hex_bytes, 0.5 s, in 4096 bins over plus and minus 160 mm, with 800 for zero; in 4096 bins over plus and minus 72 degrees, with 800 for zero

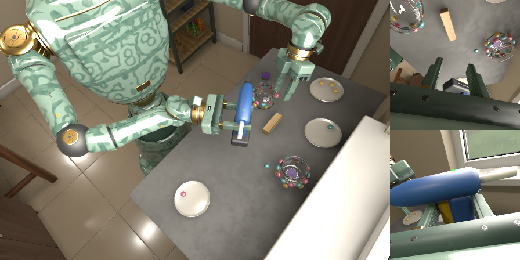R 55 583 386, 98 0 -21, -21 0 -98, 51. L 174 634 503, -27 92 -27, 34 -18 -92, 44. Base. Camera 1625, -13 84 52, 99 16 0

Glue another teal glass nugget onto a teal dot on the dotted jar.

983C024677938047FA8CE6C7AB3B867BCB15BCF9A9800800800
